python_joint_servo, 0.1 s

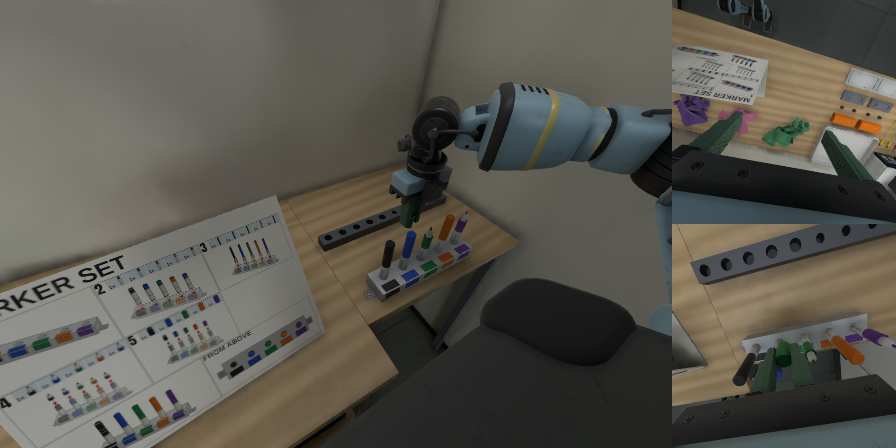R joints 139 71 -113 109 -84 85 39, 458 -398 160, 1 1 -100, -4 -100 -1, 19. L joints 4 141 40 73 134 -107 19, 464 374 490, 0 0 -100, 0 100 0, 110. Torso joints 412. Base. Head -31 42. Camera 182 -43 525, 63 -38 -67, -51 -86 0
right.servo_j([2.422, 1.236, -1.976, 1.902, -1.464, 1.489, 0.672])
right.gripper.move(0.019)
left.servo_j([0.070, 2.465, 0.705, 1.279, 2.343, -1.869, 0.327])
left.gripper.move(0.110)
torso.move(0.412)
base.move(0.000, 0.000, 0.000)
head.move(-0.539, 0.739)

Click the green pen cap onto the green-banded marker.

right.servo_j([2.459, 1.352, -1.956, 1.949, -1.474, 1.566, 0.616])
right.gripper.move(0.000)
left.servo_j([0.069, 2.466, 0.705, 1.278, 2.343, -1.869, 0.326])
